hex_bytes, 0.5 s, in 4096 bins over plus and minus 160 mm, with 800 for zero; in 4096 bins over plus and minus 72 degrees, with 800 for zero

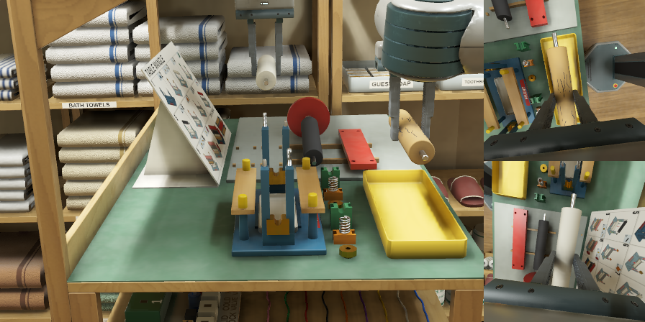R 46 276 1535, 0 100 -1, -100 0 4, 43. L 294 338 1180, -1 100 0, 100 1 -6, 43. Base. Camera 504, -1 31 95, 100 4 0

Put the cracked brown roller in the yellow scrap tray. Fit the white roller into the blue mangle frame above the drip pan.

800800800800800800BD87FF80DD05800800800BDB800800800
